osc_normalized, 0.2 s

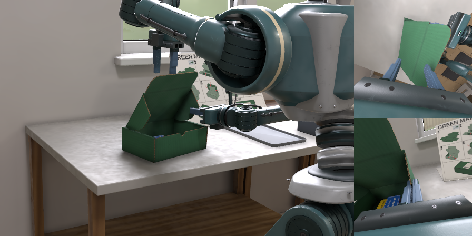R 495 -100 119, 100 2 -6, 2 -100 0, 2. L 524 7 254, 1 1 -100, -100 -3 -1, 59. Base. Camera -579 1004 465, 70 -67 -23, -69 -73 3

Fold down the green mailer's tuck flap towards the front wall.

[0.000, 0.000, 0.000, 0.004, -0.002, -0.001, 0.94, -0.081, -0.015, -0.098, 0.000, 0.000, 0.000, -0.07, 0.000, 0.000, 0.000]
